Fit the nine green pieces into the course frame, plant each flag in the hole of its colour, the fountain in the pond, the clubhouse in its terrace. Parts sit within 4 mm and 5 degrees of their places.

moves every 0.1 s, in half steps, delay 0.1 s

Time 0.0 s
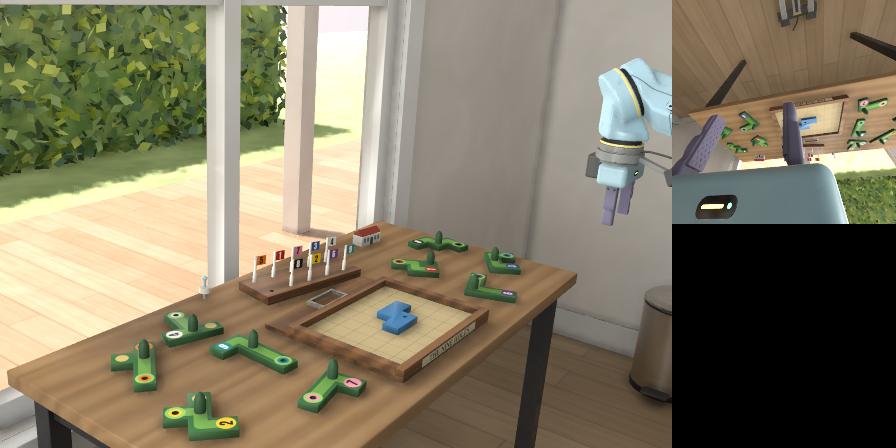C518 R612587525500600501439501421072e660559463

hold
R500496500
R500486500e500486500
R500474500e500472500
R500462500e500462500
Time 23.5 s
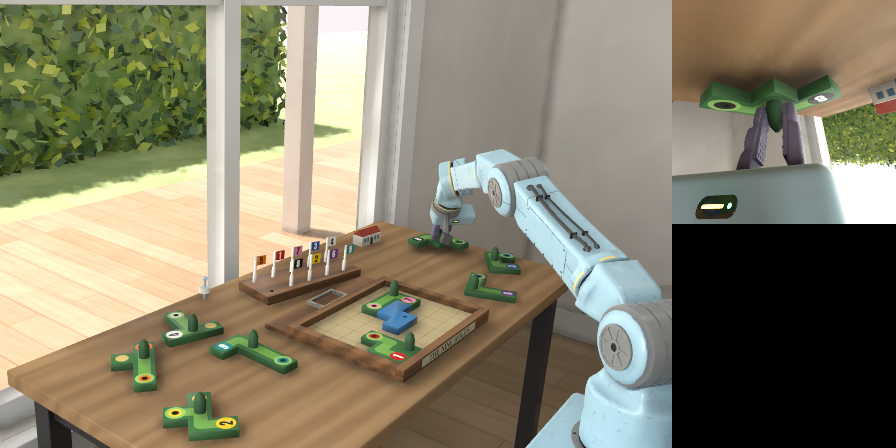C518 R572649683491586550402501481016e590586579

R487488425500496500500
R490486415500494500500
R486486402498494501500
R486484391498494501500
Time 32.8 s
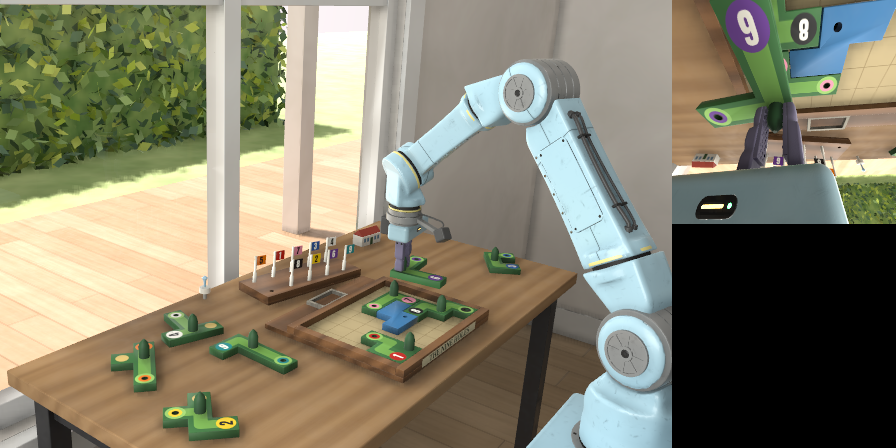C518 R537635590500600501449501414016e579539536

R402514449498512501500
R416542456498510501500
R447558473500508500500
R477554488
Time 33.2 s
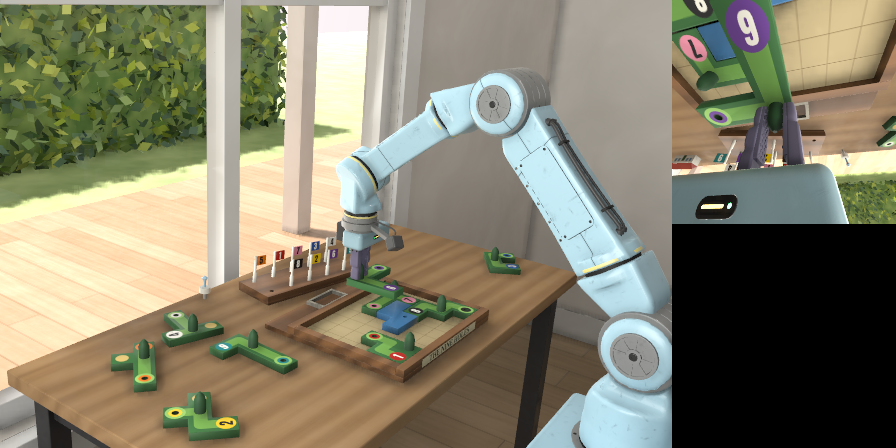C518 R516638579500600500441500419016e567544532

R495534498
R500510500
hold
hold
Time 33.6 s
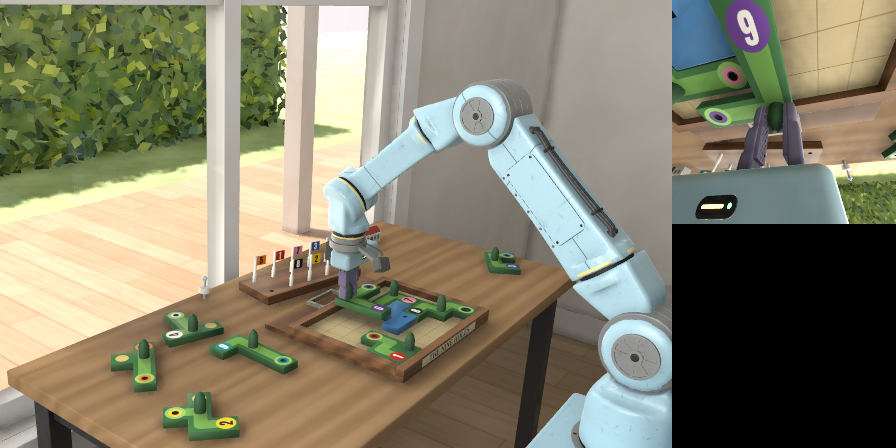C518 R513646578500600500439501420016e563548534

hold
hold
R503500501
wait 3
R498502501
R498504501501500502500
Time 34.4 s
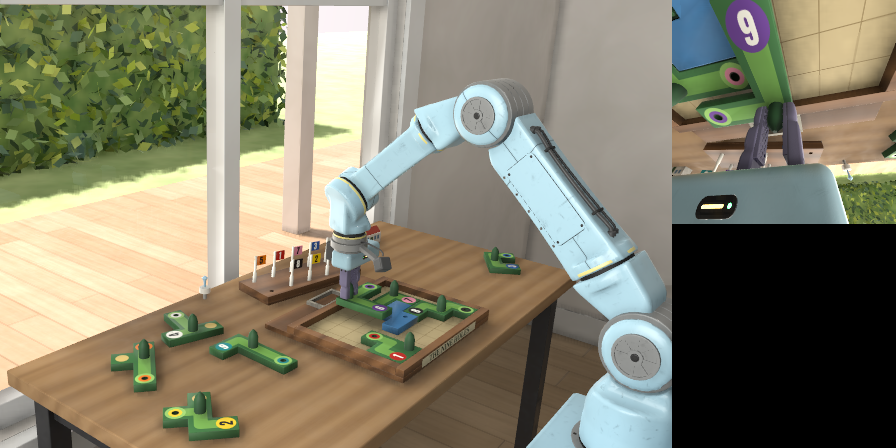C518 R513646578500600501440501420016e563547534

R498506501
R500506500
R500508500
R500508500
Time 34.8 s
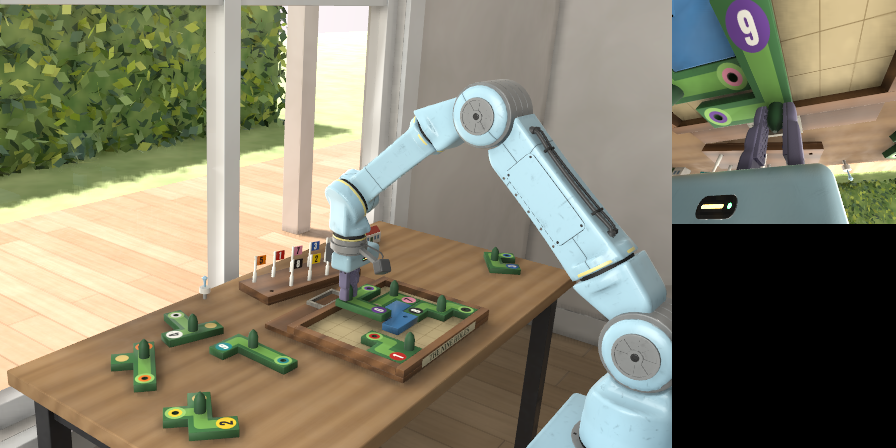C518 R513647578499600501440500420016e563548534

hold
hold
hold
R503506501
R503510503
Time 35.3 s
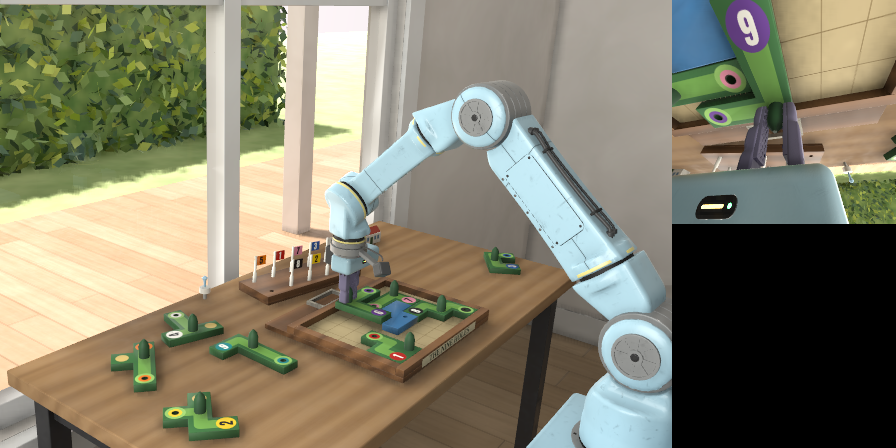C518 R513648578499600501440500420016e563548534

R501512502
R500510500
R500506500
R500502500500500500510
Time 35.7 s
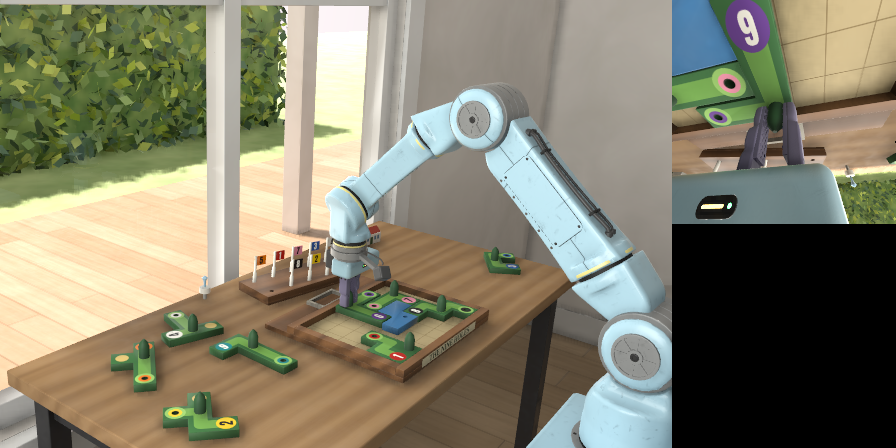C518 R513650578499600501440500420016e562549535

hold
hold
hold
R500496500
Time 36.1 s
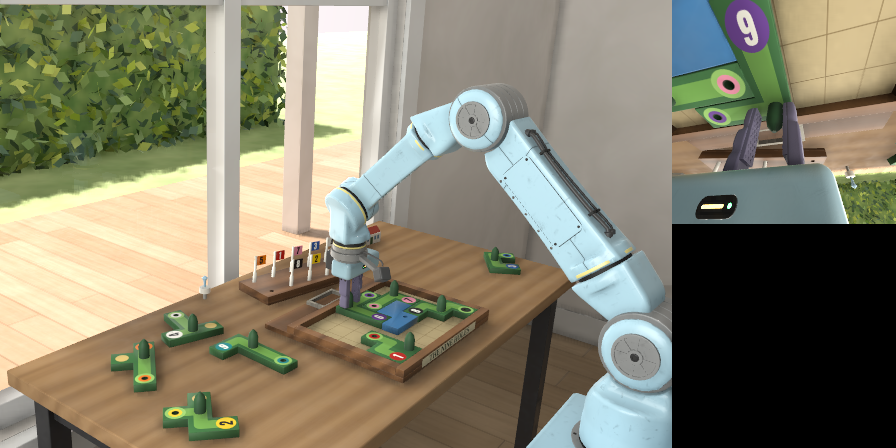C518 R513651578500600501440500420026e562550535

R499480498
R498460494500498500500
R490434482500494500500
R479422466500490500500
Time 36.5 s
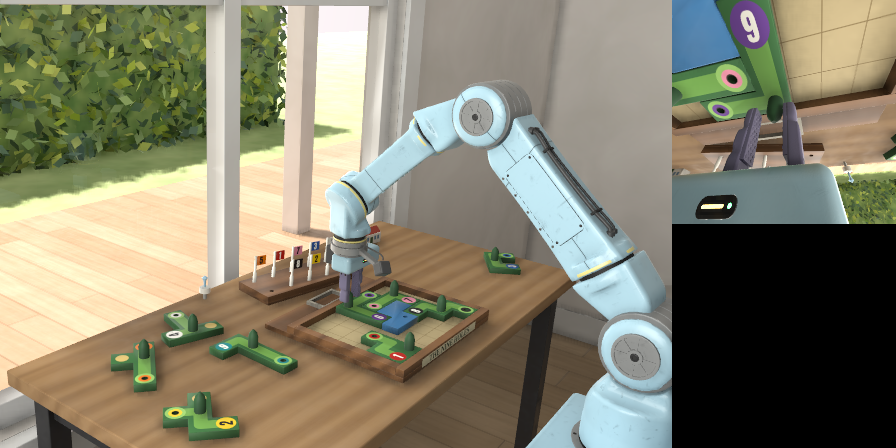C518 R513646578499600501440500420026e563547534

R463438440500486500500
R450466419500480500500
R445492408500476500500
R444506404500474500500
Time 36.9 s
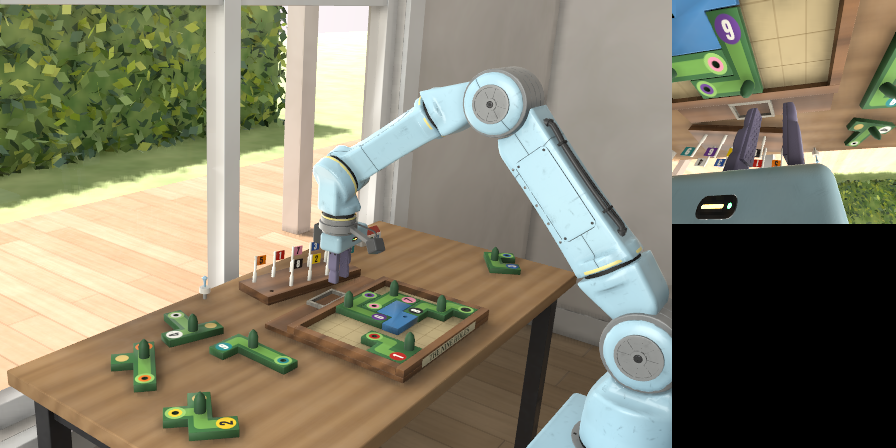C518 R505633565499600501449500414026e564542525

R445512406499476498500
R443514407499476498500
R442514405500474500500
R445514406500474500500
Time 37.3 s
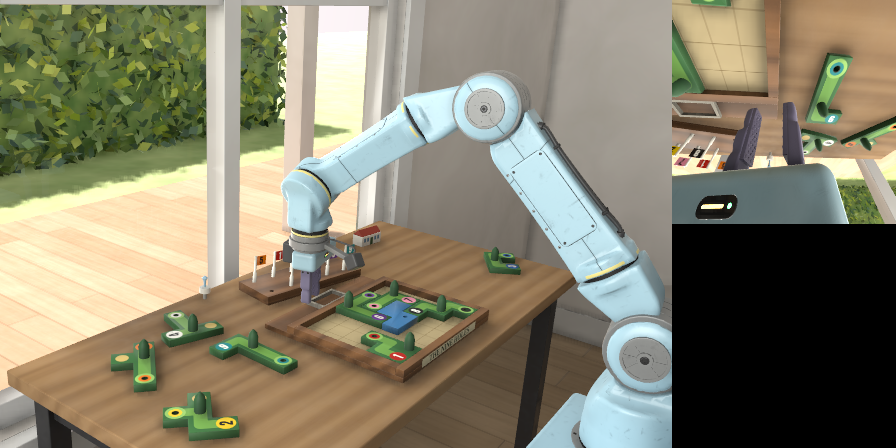C518 R493635545500600501466501406026e558543517

R444514404500476500500
R443514407500476500500
R443512407498476501500
R442514405498476501500
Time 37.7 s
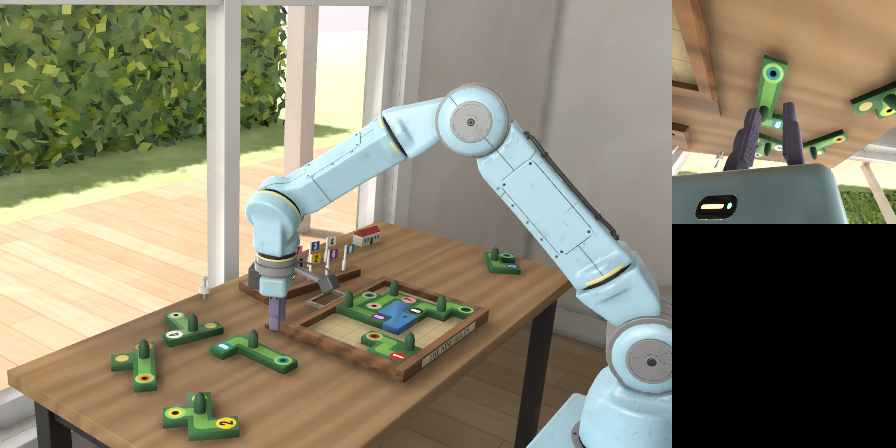C518 R480638524500600501485501401026e550547509

R443514409500476500500
R444514404500474500500
R445514406500474500500
R446512410501476502500
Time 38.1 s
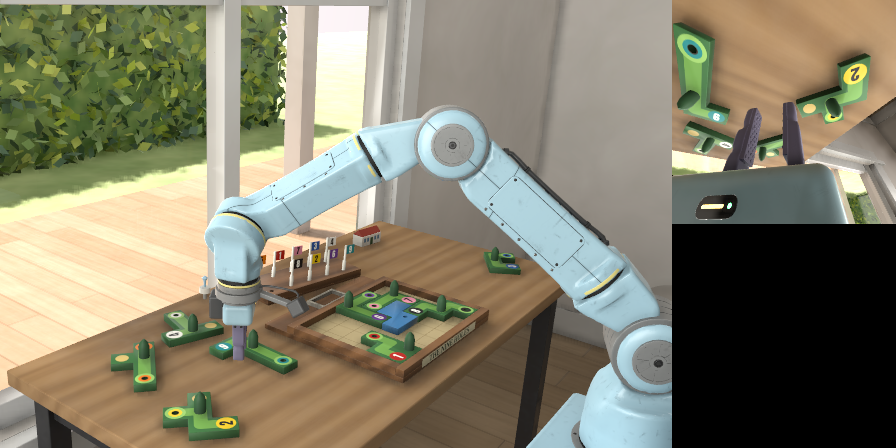C518 R468641503500600500504500400026e541554501

R457510429501482502500
R470508450500488500500
R485504476
R495502493498498501500
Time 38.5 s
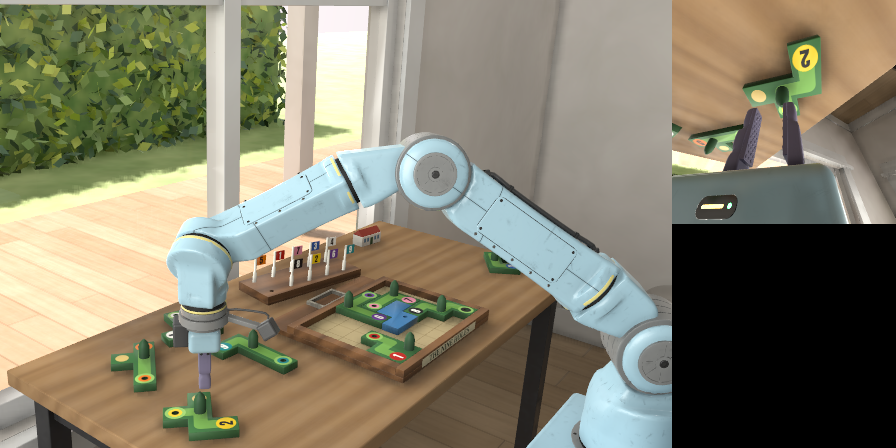C518 R459643489500600501517501401026e534562493

hold
R500500500500500500500
R502504499
R500520500
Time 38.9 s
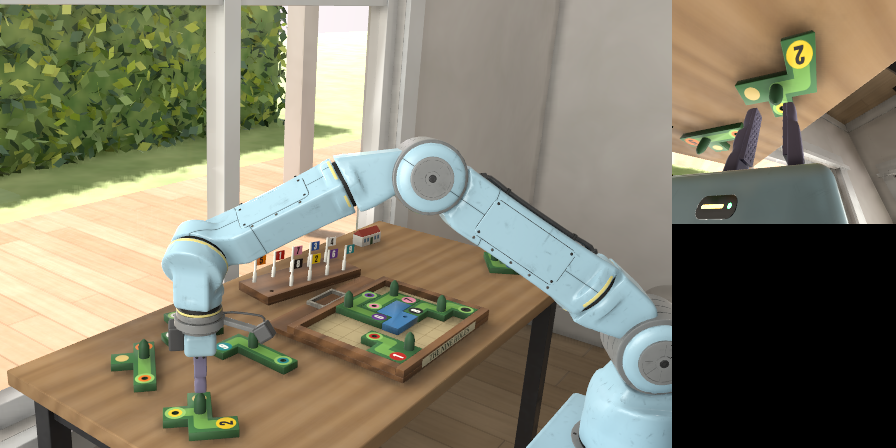C518 R457644487500600500519500402026e533563493

R497540499
R499548498
R500540500
R500522504
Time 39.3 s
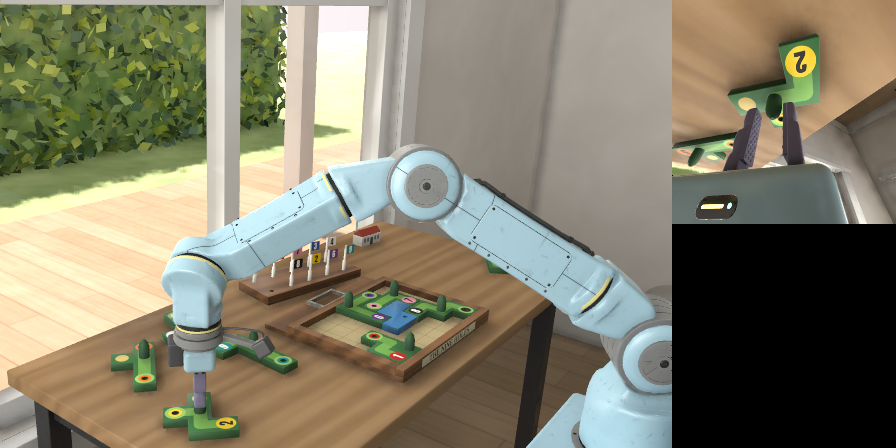C518 R457651486500600500519500402026e531566493

R498508505500500500474
R500500504
hold
hold
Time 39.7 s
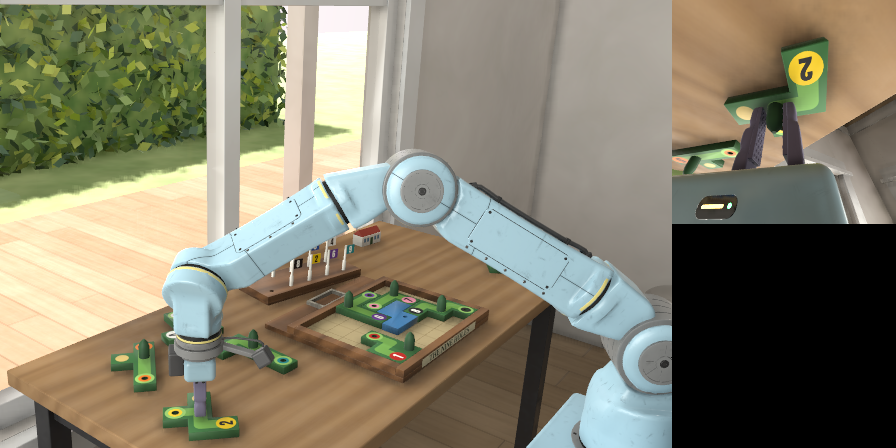C518 R457654487500600500519500402017e530567493

hold
hold
R501496502
R512480512500504500500
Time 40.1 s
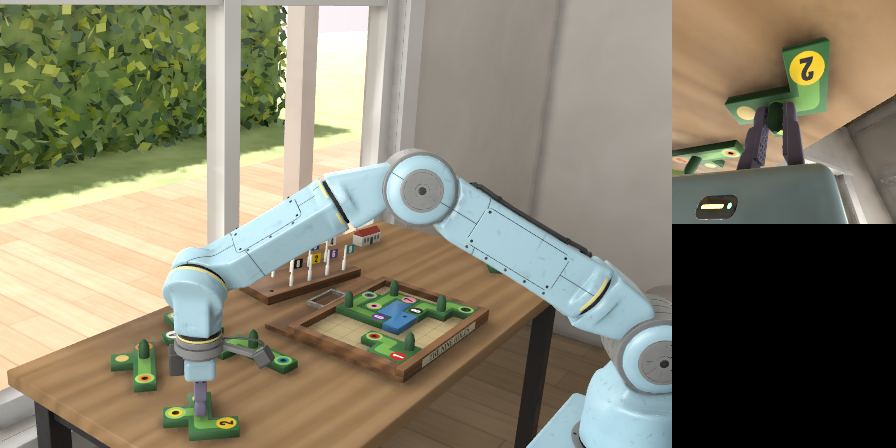C518 R457654487500600500519500402016e530567493

R525466528500510500500
R550468555500520500500
R569482579500528500500
R580488590500532500500
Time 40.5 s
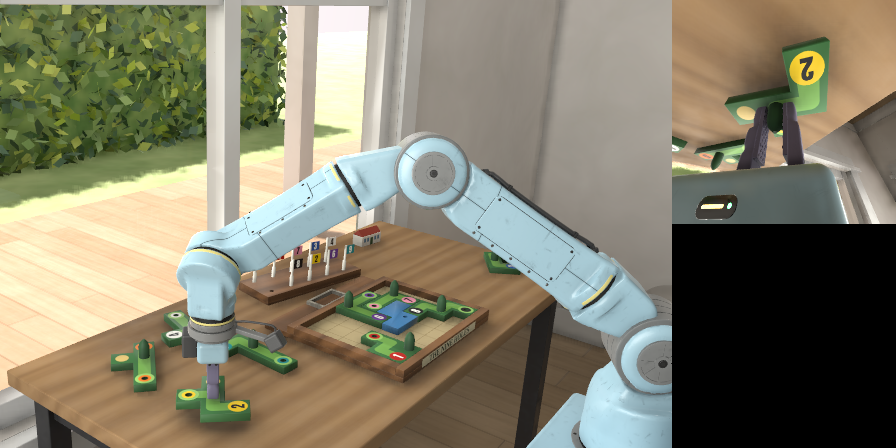C518 R463649494500600501511501401016e536560497

R581488592500534500500
R580488590500534500500
R581488592499534498500
R580488590499532498500
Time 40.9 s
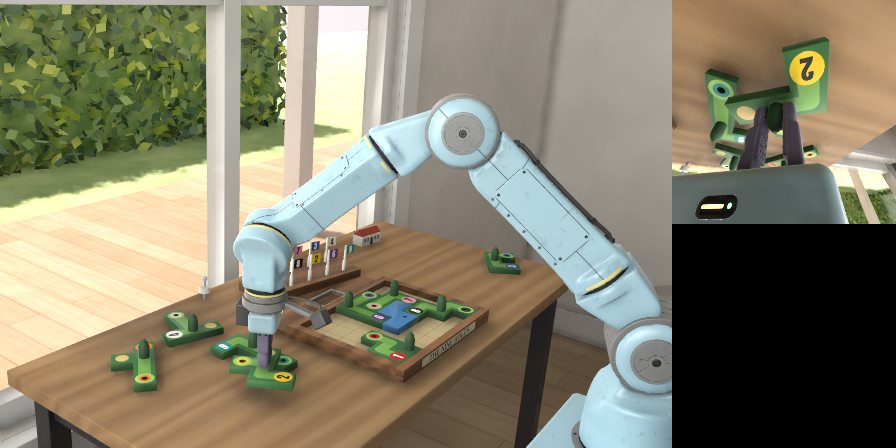C518 R481646513499600500486500401016e547548505

R580488590500532500500
R581488592500534500500
R580488590500532500500
R580490590502532499500
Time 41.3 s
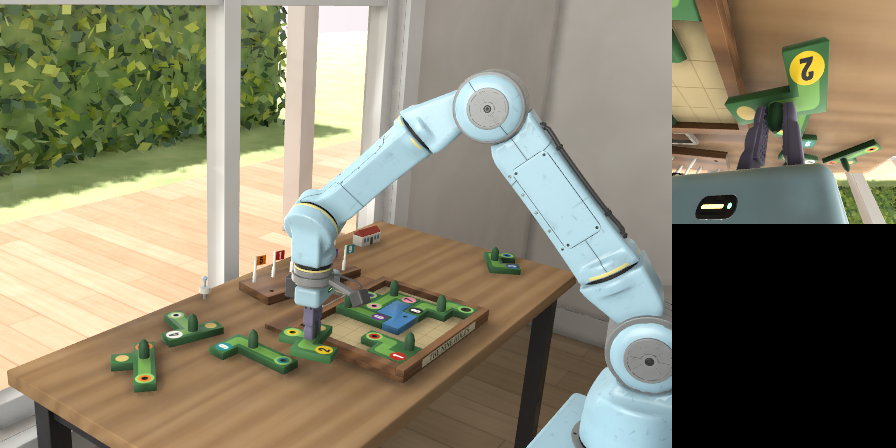C518 R499644533499600500461500408016e558541513

R576494585501532497500
R556510565500524500500
R534524540500514500500
R513520516
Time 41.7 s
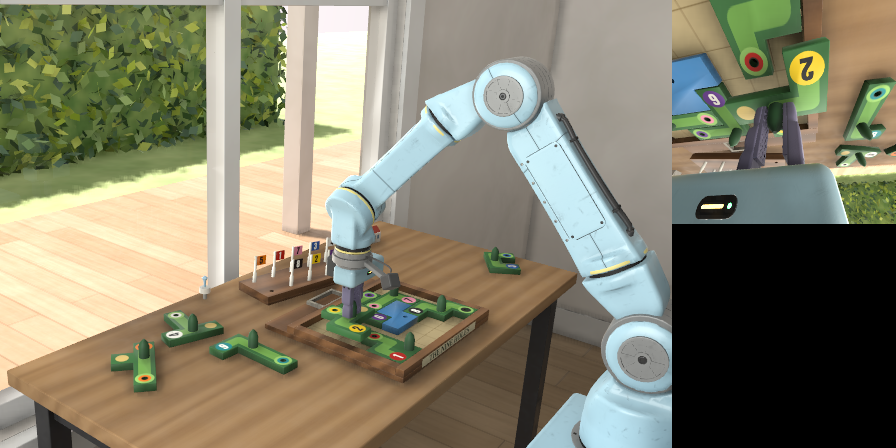C518 R514643551499600500442500419016e566538519

R504508505
hold
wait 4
R497500499
hold
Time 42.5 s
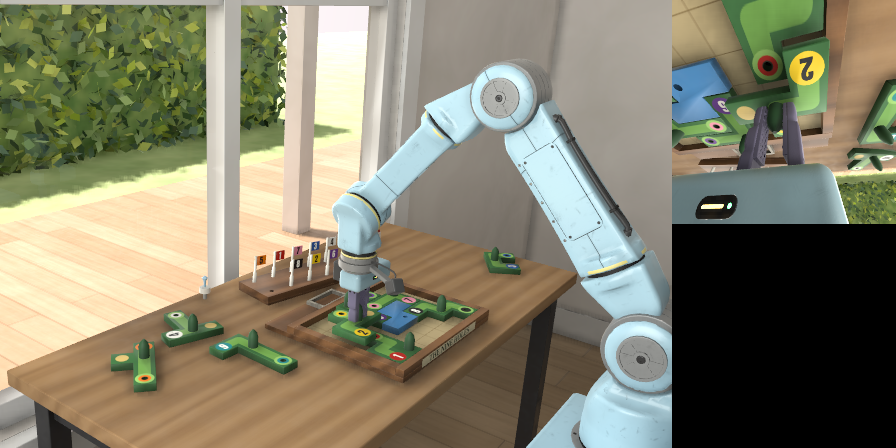C518 R516646553500600501440500420016e566539521

hold
hold
R502502499
R502506499500502500500
R500508500
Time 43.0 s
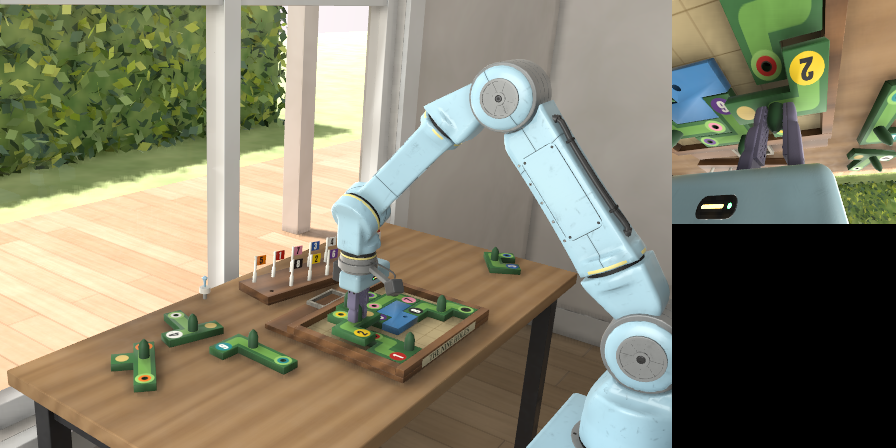C518 R516646553500600501440500420016e566539520

R500508500
R500506500
R500506500
R500504500
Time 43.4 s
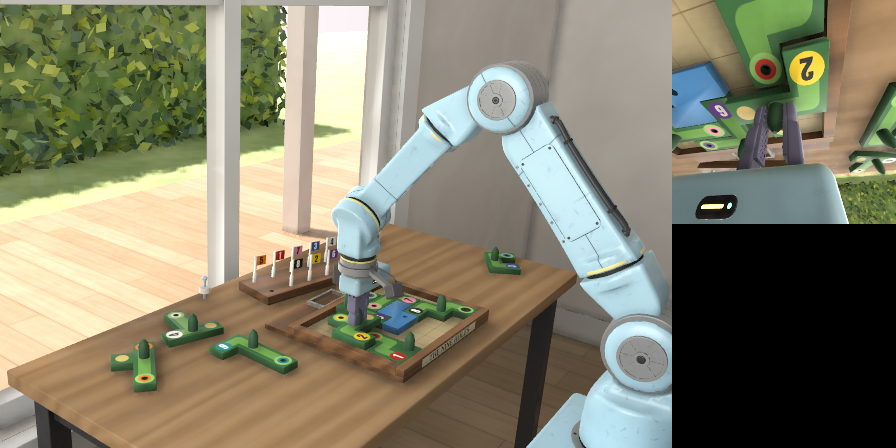C518 R516648553500600501439500420016e565539521

hold
hold
R502506499
R502510499
R502512499
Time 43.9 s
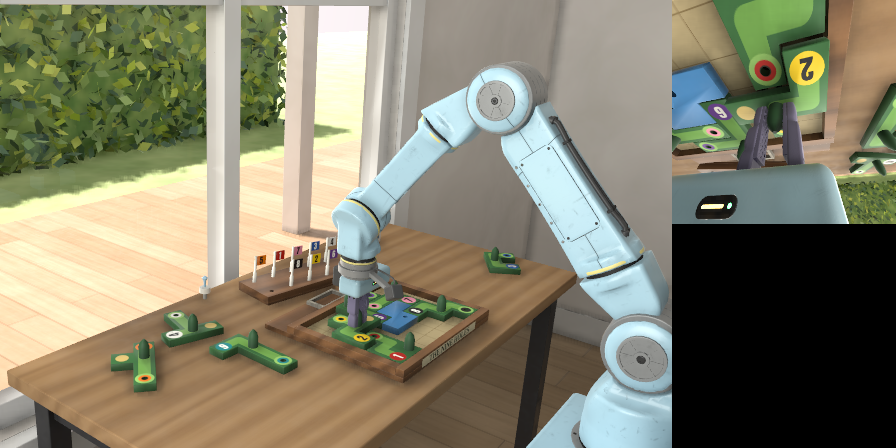C518 R516649553500600501439500421016e564540521

R500510500
R500506500
R500502500500500500510
hold
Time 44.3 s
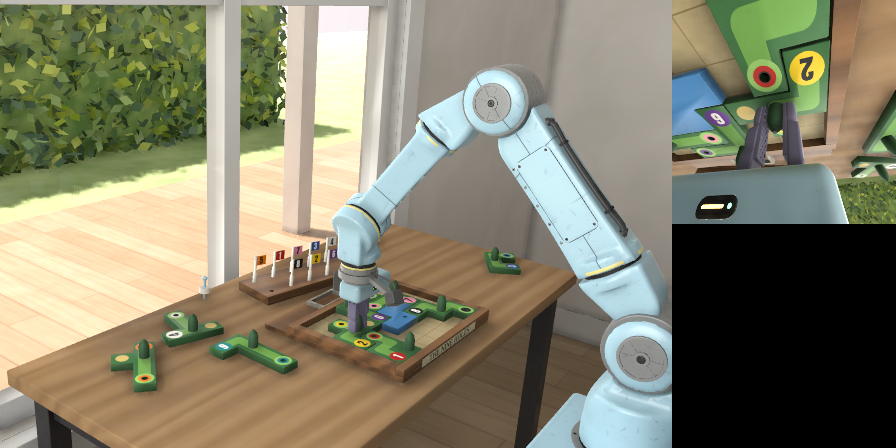C518 R516651553500600500439500420016e564541522

hold
hold
R500496500
R499478498
